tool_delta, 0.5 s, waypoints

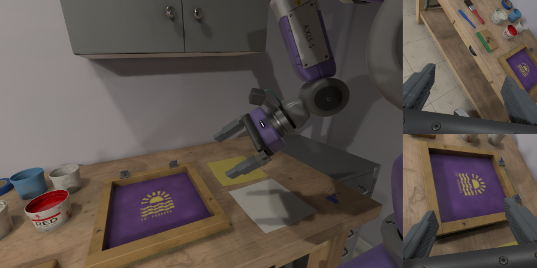R 51 192 398, -78 60 18, -18 -50 85, 94. L -63 -15 -191, -62 63 46, 36 -28 89, 94. Camera 1264, -1 33 94, 100 4 0

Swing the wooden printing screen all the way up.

R455427562490498477500 L500499500
